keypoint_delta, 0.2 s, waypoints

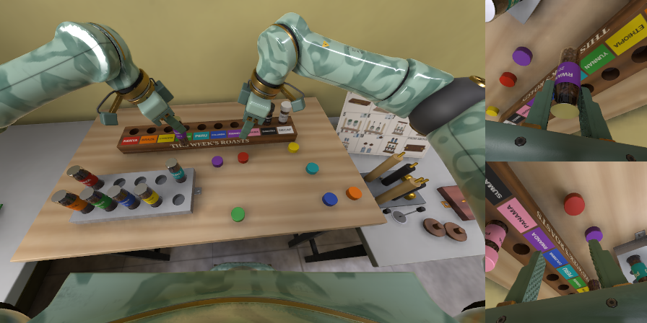R 8 322 336, -31 95 5, -16 0 -99, 54. L -180 317 337, 28 94 20, -58 0 82, 29. Base. Head 0 56. Camera 451, 0 83 56, 100 0 0

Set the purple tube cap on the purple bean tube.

R483523459513503501508503502 L547500534504499494495499508 B500500500
